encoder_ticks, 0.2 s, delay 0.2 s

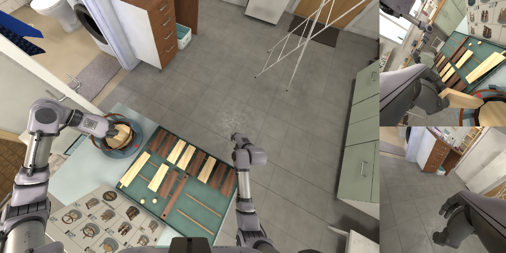R joints -12 0 110 2 -61 -3, 413 -265 65, 0 0 -100, 100 4 0, 41, tips 15 19 124, 23 75 125, 5 75 125, -11 40 66, -27 38 59. L joints 12 50 112 93 -102 -93, 421 358 270, 30 -9 -95, 47 88 6, 10, tips 14 -34 124, 22 -59 125, 5 -60 125, -12 -43 55, -28 -40 51. Torso joints 569. Base. Head 0 69. Camera 216 0 856, 36 0 -93, 0 -100 0
1912,2047,3301,2069,1352,2015,41,15,19,124,23,75,125,5,75,125,-11,40,66,-27,38,59,2182,2622,3328,3110,892,986,10,14,-34,124,22,-59,125,5,-60,125,-12,-43,55,-28,-40,51,569,0,0,2048,2049,2830

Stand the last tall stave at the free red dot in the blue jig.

1912,2048,3301,2070,1352,2016,41,15,19,124,23,75,125,5,74,125,-12,40,65,-27,37,60,2167,2597,3330,3069,882,980,0,16,-50,119,21,-51,122,5,-53,122,-12,-43,55,-27,-40,51,569,0,0,2048,2049,2830
